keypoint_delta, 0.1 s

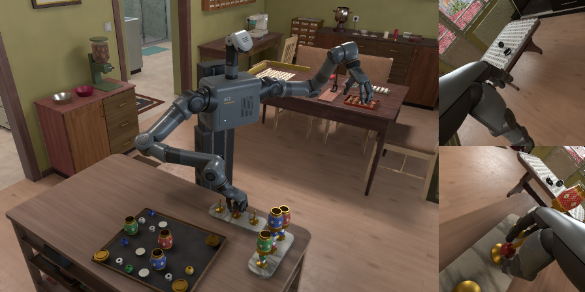R 93 967 1164, 0 100 0, 98 0 -22, 18, tips 16 23 123, 26 70 125, 6 44 67, -13 41 59. L 653 575 1534, 0 100 0, -49 0 87, 96, tips 17 13 122, 29 -106 123, 6 -107 125, -18 -107 121. Camera 1020, 1 49 87, 100 -2 0

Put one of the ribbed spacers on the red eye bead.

R499490501497500500505500498t501498500i500500500m500500506r500499506 L500500500
